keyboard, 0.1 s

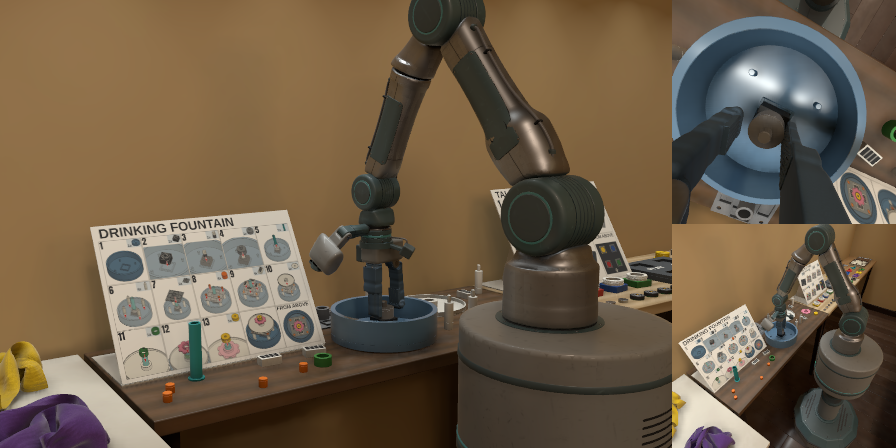R 82 405 1525, 1 100 0, -73 1 -68, 50. Base. Camera 470, 0 14 99, 100 1 0

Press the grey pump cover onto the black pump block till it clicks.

> a1 r2
